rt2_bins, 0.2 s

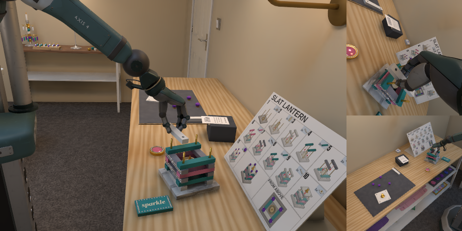R 197 604 174, 25 2 -97, -11 99 -1, 17, tips 16 30 124, 20 62 125, 4 62 125. Base. Camera 899 277 545, -84 38 -39, 40 92 5

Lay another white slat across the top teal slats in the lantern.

0 147 123 128 128 128 120 251 128 128 128 128 128 128 128 128 128 128 128 128
